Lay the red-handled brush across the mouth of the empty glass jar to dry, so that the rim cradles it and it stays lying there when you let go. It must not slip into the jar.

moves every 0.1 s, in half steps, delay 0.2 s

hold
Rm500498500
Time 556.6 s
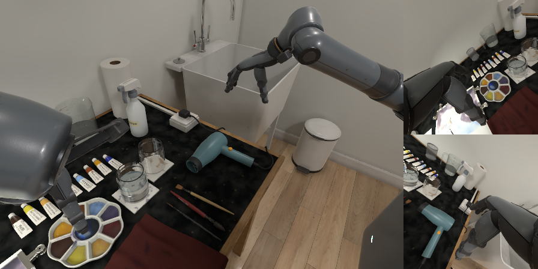C539 R534579396500600500419500559096t517487622i529606624m506607625r482607621e634568363 L443577298500600500581500442096t517513622i529394624m506393625r482393621e458534194

Rm500481499r501490501
Rm500456486r504458495
Ri500499500m500446464r505437468
Rm500460458r503450449
Rm500483470r501479455
hold
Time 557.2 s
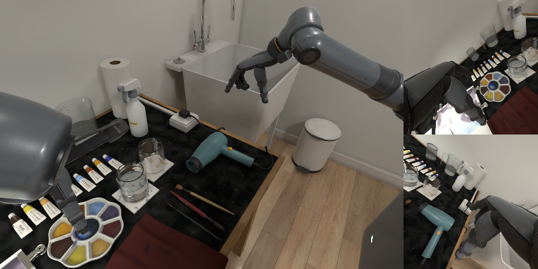C539 R533579396500600500419500559075t517487622i529605624m506553599r487549602e634568363 L443577298500600500581500442096t517513622i529394624m506393625r482393621e458534194

Rm500499494r500500493
Ri500499501m500500496
R493504490500492500500t500506502i499489502m500500497r500500499
R484510471500478500500t500511502i498484500
R472518452500468500500t500512501i499487498
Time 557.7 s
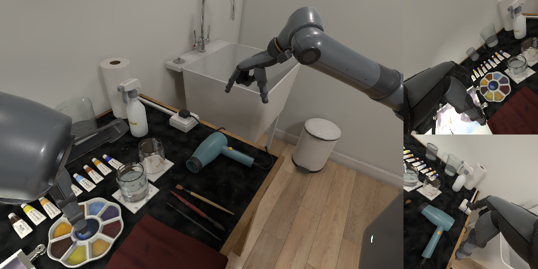C539 R533579396500600500419500558070t517487622i529604624m506544576r487540567e634568363 L443577298500600500581500442096t517513622i529394624m506393625r482393621e458534194

R463524436500466500500t500511499i499490492
R457528428500466500500t500510494i499489486
R456532426500466500500t500512486i499489487
R457532428500466500500t500511485i499490492
R459534429500466500500t500510490i499490498
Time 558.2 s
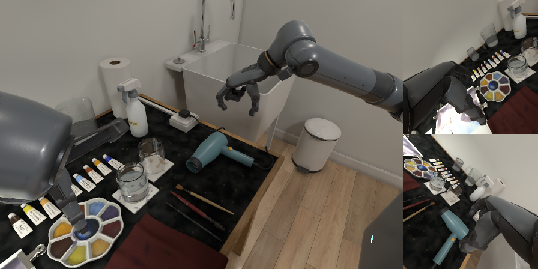C539 R524585381501600500405501532039t517507620i527579613m506544575r487540567e632568365 L443577298500600500581500442096t517513622i529394624m506393625r482393621e458534194

R457538431500466500500t500510496i499489500
R457540431500466500500t500511499i499495500
R459542432500466500500t500510500i499495500
R460546433499466501500t500508500
R461550435499466501500t500497499i499496498m500500499r500500499
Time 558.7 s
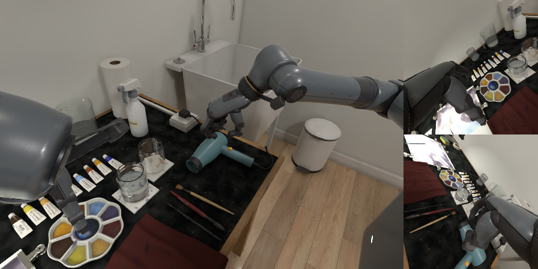C539 R511597360502600501400502497013t517525608i526565609m506544575r487540567e622568370 L443577298500600500581500442096t517513622i529394623m506393625r482393621e458534194

R463552439500468500500t501502498i499491496m500500497r500500497
R464558441500468500500t500501500i500500501m500499500r500501500
R468564445500466500500i500503502m500500501r500500501
R472570452500466500500i500502501
R476574459499466501500t500501500i500502500
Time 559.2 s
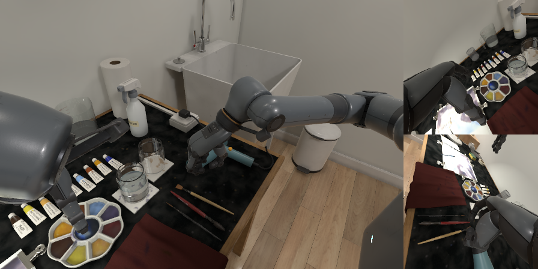C539 R502611345502600502405502469006t518529607i525560608m506543574r487541566e611576372 L443577298500600500581500442096t517513622i529394624m506393625r482393621e458534194

R483572470499468501500i500501500
R491564481500468500500
R495550491500476500500
R497536497
R499522499500498500500
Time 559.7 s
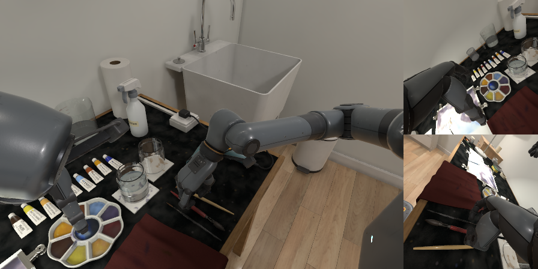C539 R497630337502600502419503441007t517530607i525563609m506544575r487540567e601585370 L443577298500600500581500442096t517513622i529394624m506393625r482393621e458534194

hold
hold
R501502501
R506520503
R508538503
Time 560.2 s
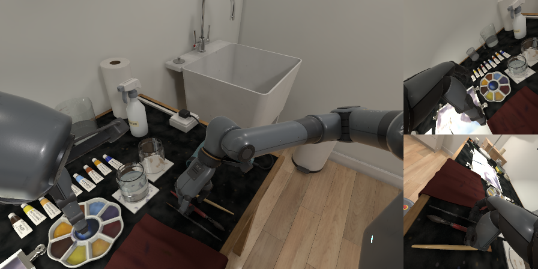C539 R496634336502600502421503439007t517530607i525563609m506544575r487540567e600586369 L443577298500600500581500442096t517513622i529394624m506393625r482393621e458534194

R507538502
R503528500500500503500
R500518500
R500512500
R501512501
